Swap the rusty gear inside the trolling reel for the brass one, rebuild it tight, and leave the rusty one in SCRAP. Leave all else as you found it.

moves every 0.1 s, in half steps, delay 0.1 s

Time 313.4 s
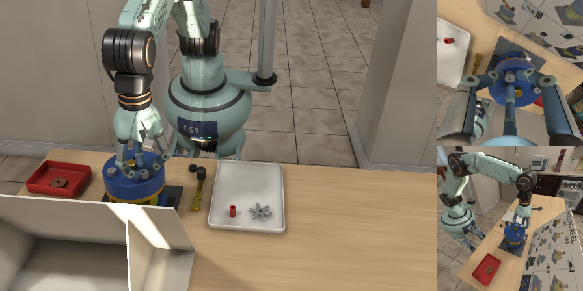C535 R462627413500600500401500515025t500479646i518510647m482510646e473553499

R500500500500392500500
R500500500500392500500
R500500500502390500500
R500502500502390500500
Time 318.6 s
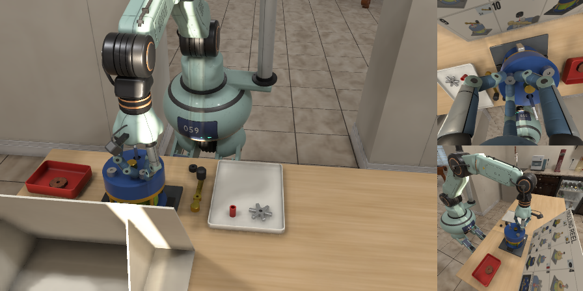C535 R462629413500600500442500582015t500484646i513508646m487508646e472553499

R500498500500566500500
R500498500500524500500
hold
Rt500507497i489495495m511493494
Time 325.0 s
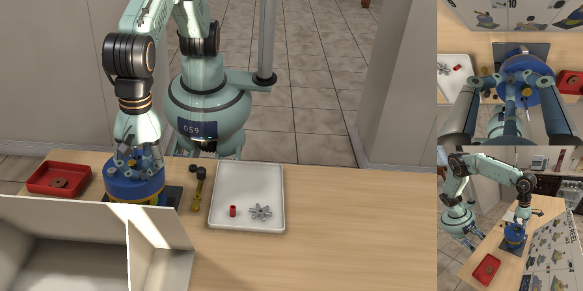C535 R462629413500600500425500566015t500485647i514508646m487508646e472553499

R500500500498610500500
R500500500500568500500i488490492
hold
hold
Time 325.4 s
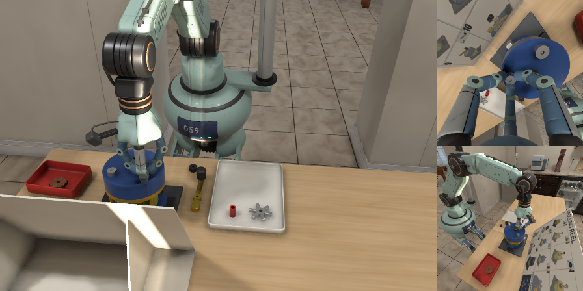C535 R462629413500600500490500600015t500485647i514508646m487508646e472553499

hold
R498496500500482502500t500506497i493495497m506496497
R498494500500462502500t500501500i499500500m500500501
R500492500500440500500t500498500i502501500m499501500
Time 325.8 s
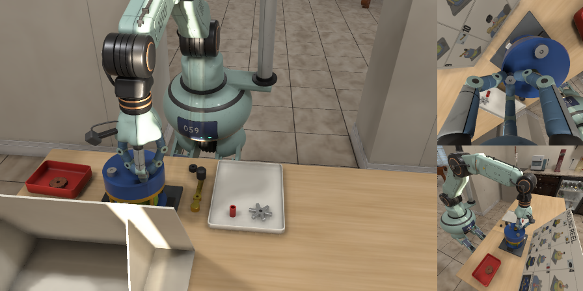C535 R462629413500600500486500599015t500484647i515508646m487508646e473553499

R500490500502420500500t500496500i504501500m497503500
R500492500502402500500m498502499
R500498500500390500500t500497500i502501500
R500500500500384500500m498501500
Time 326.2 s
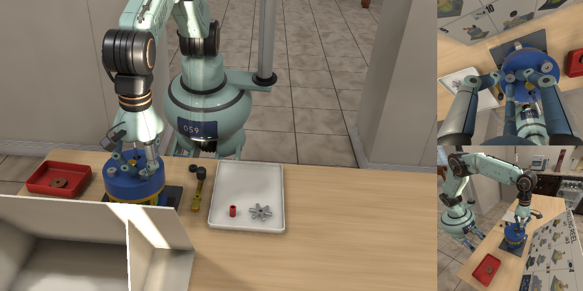C535 R462627413500600500434500575022t500481647i518509647m484510647e473553499

R500500500502380500500i500501500
R500502500502382500500
R500502500502382500500
R500500500502382500500
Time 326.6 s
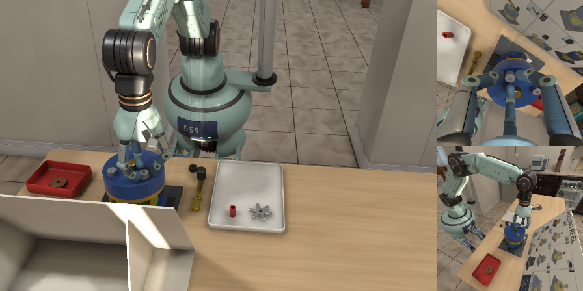C535 R462627413500600500400500496025t500479647i518510647m482511647e473553499

R500500500502380500500
R500500500502382500500
R500500500502382500500
R500500500502382500500
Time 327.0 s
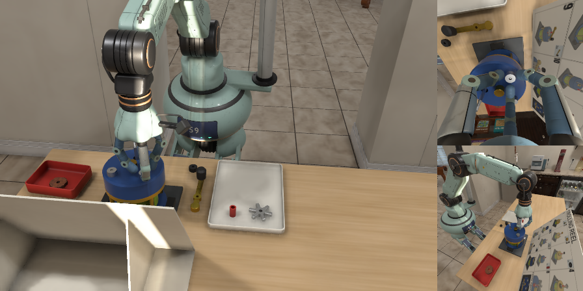C535 R462627414500600500441500420025t500479647i518510647m482511647e473553499

R500500500500382500500
R500500500500380500500
R500498500502382500500
R500500500502382500500
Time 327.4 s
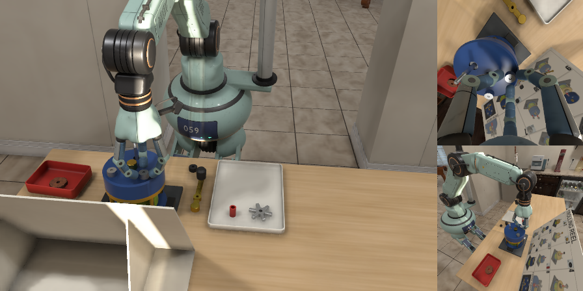C535 R462627413500600499526500403025t500479647i518510647m482511647e473553499

R500500500502380500500
R500500500502382500500
R500500500500382500500
R500500500500380500500
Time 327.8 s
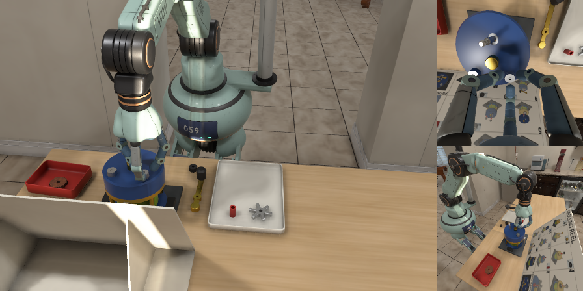C535 R462627414500600500591500459025t500479647i518510647m482511647e473553499

R500500500500382500500
R500502500502382500500
R500502500502382502500
R500504500500382500500
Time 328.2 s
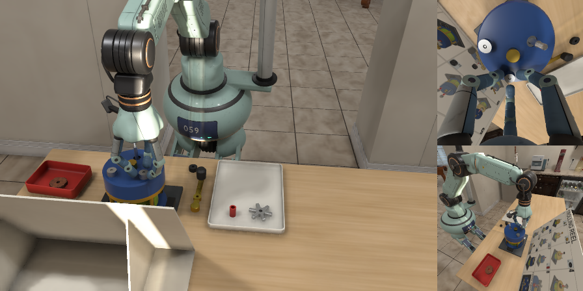C535 R462627414500600500589500546025t500479647i518510647m482511647e472553499

R500506500500388500500
R500504500500432500500
R500502500500476500500
R500502500500496500500
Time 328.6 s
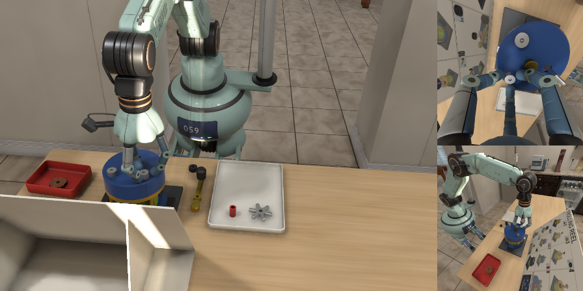C535 R462628413500600500535500594025t500479647i518510646m482511647e473553499

hold
R500500500
Ri502500500
R500502500500510500500t500506499i497498500m504497500
R500504500500526500500
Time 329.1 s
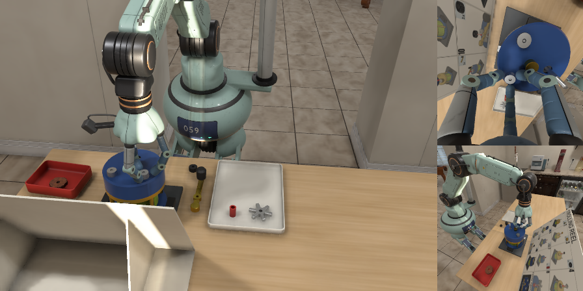C535 R462628413500600500534500594025t500479647i517510646m482511647e473553499

R500504500500548500500t500506500m504497500
R500502500500570500500t500499500i496498500m505497500
R500500500498588500500t500501499i499499499m502499499
R500500500498604500500t500508496i492496496m508495495
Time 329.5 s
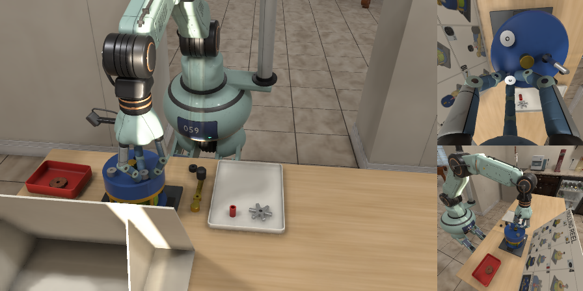C535 R462629413500600500570500572018t500482647i515508647m486509647e473554499

R500500500500612500500t500514494i485493492m514490491
R500500500500616500500t500516492i481491489m518487488
R500500500498614500500
R500500502498614500500
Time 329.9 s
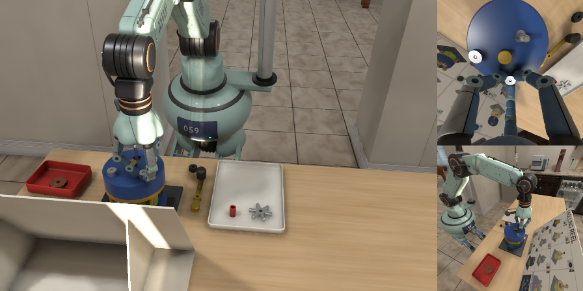C535 R462629413500600500600500495015t500485646i514507646m487508646e473554499

R500498500498616500500
R500498500500616500500
R500500500500616498500
R500500500498616500500
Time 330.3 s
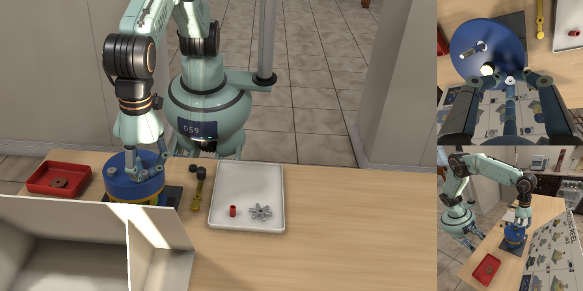C535 R462629413500600500568500427015t500485646i514507646m487508646e473554499

R500498500498614500500
R500498500498614500500
R500500500498604500500
R500500500500580500500
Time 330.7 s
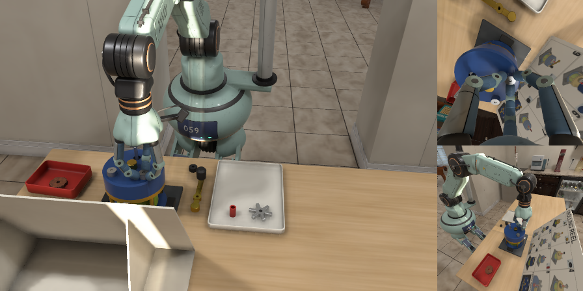C535 R462629413500600500479500402015t500485646i514507646m487508646e473553499

R500498500500566500500
R500498500498562500500
R500498500498560500500i482493490m517487488
R500498500500560500500
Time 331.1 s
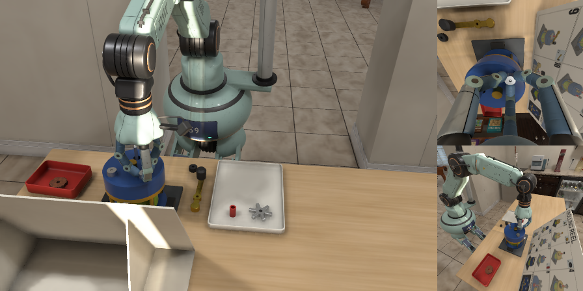C535 R462629413500600500434500425015t500485646i514507646m487508646e473553499

R500500500500560500500
R500500500498560500500
R500498500498560500500
R500498500500560500500
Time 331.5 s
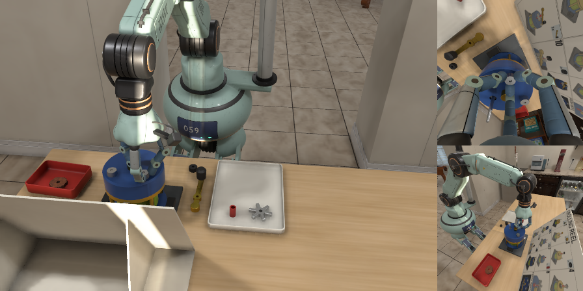C535 R462629413500600500407500462015t500485646i514508646m487507646e473553499

R500498500500560500500
R500498500498562500500
R500498500498560500500
R500498500500560500500
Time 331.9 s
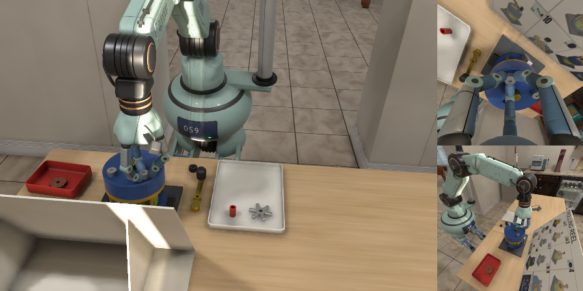C535 R462629413500600500400500502015t500485646i514507646m486507646e473553499

R500498500500560500500
R500498500498560500500
R500498500498562500500
R500498500500560500500
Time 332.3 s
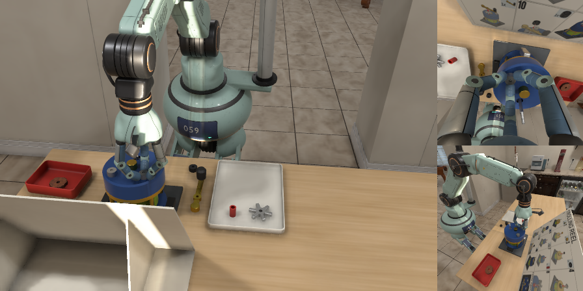C535 R462629413500600500413500550015t500485646i515507646m487508646e473553499

R500500500500500500500
Rt500514493i480495490m515486489
hold
hold
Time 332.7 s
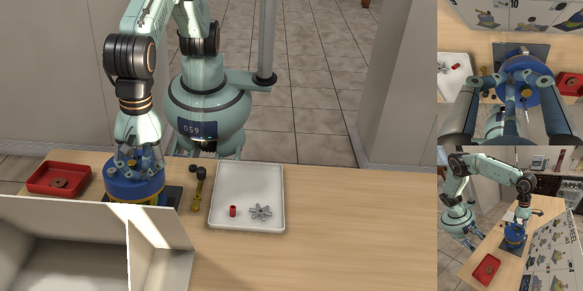C535 R462629413500600500417500555015t500485646i514507646m487508646e473553499

hold
Rt500513493i482493490
Rt500506497i491497496m508494496
Rt500499500i500501500m499500500
R500498500t500498500i502501500m498501500
Rt500496500i503502500m496502500
Rt500494500i504503500m495503500
Ri504503500
Ri502502500
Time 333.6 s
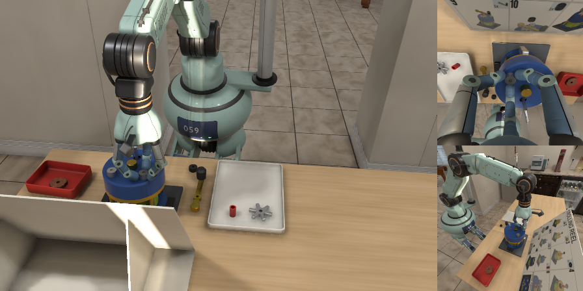C535 R462629413500600500417500555023t500480646i518509646m483510646e473553499

hold
R500488500
R500468500
R500448500
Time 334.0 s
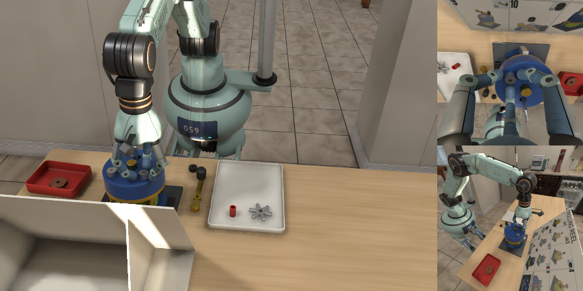C535 R462628413500600500417500555029t500477646i520511646m481512647e473553499

R500432500
R516436500500488500500
R542452505500472500500
R576476507502452500500
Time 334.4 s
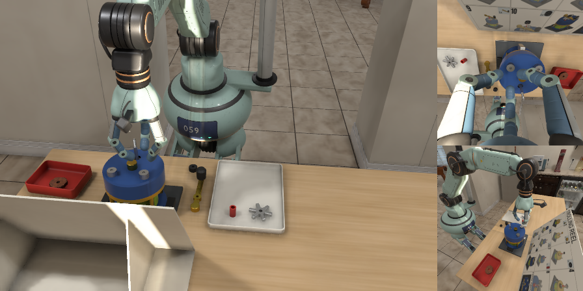C535 R463615414500600500415500552029t500477646i520511646m480512647e473552500

R607494510502434500500
R622516511500426500500
R622534511500426500500
R609558512502426500500
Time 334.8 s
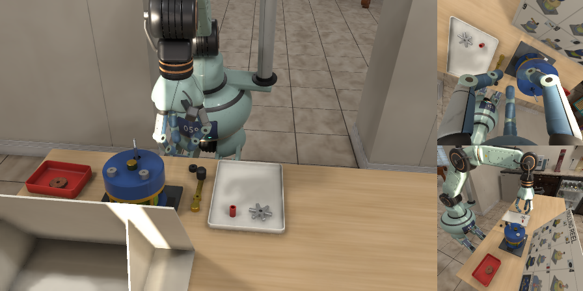C535 R485613416500600500400500509029t500477646i520511646m481512647e482548503

R592582510502430500500
R567600507500434498500
R546612504500438498500
R525602502502446498500
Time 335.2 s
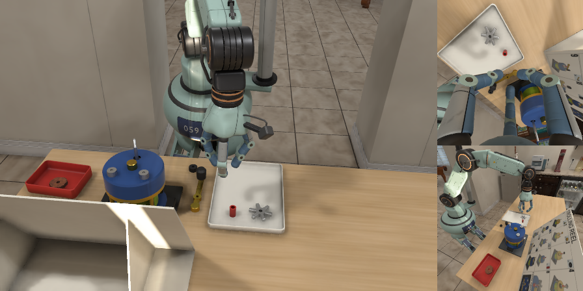C535 R505630418499600500410499456029t500477646i520511646m481512647e490550501

R511576502502458500500
R502544502500476500500
hold
R500502500498498498500
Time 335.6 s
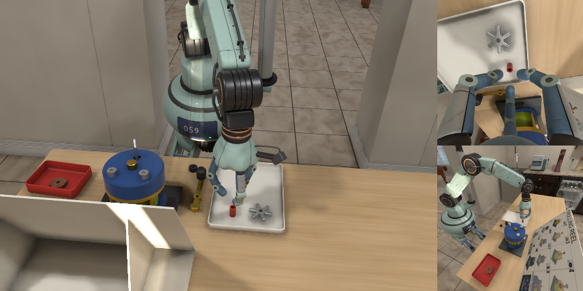C535 R509647418499600501428500430029t500477646i520511646m481512647e492555497

hold
R500500500500500500500
hold
hold
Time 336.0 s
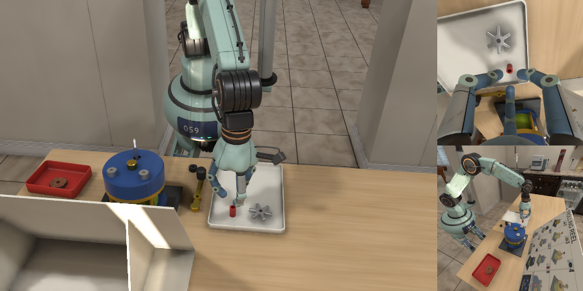C535 R509647418500600500429500430029t500477646i520511646m480512647e491554498

R498510500
R498528502
R498540502
R500538500
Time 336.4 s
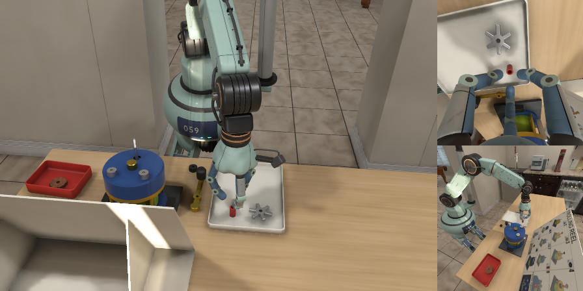C535 R509650418500600500429500430029t500477646i520511646m481512647e491555497

R500532500
R500522500
R500512500
hold
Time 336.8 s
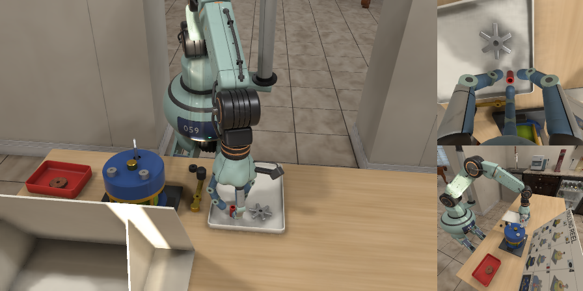C535 R509657418500600500429500430029t500477646i520511646m481512647e492558495

hold
Rm501499500
Rt500504500i496498500m504497500
hold
Rt500504500m504497500
